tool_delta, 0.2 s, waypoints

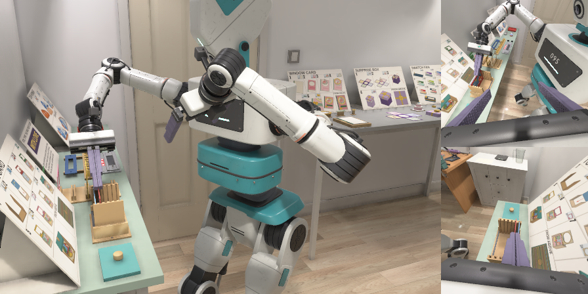R -346 449 1019, 26 69 -68, -94 0 -35, 1. L -70 258 951, -32 65 69, 79 -22 57, 128. Base. Camera 579, 0 31 95, 100 -1 0

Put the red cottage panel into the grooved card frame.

R496500504500500500513 L500500500 B500500500
